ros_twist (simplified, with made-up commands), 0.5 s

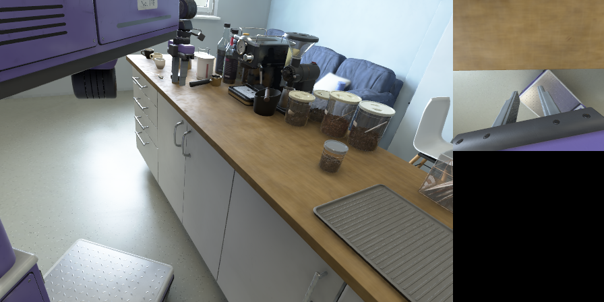R 610 -151 995, -5 3 -100, -54 -84 1, 40. Camera -426 -562 1356, 84 15 -51, 24 -96 12

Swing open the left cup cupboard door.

twist: {linear: {x: 0.020, y: 0.073, z: -0.135}, angular: {x: -0.10, y: -0.10, z: -0.66}}
gripper: {position: 0.040}
